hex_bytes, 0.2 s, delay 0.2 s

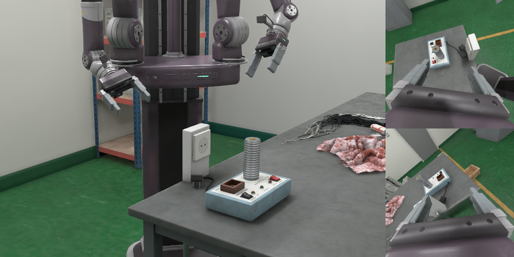R -179 360 1542, 60 50 -63, -79 29 -54, 94. L 215 272 1638, -41 73 -55, -55 28 79, 94. Camera 615, 0 27 96, 100 -1 0

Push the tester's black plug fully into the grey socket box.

7FF7FD7FA800800800000800800800800800800000
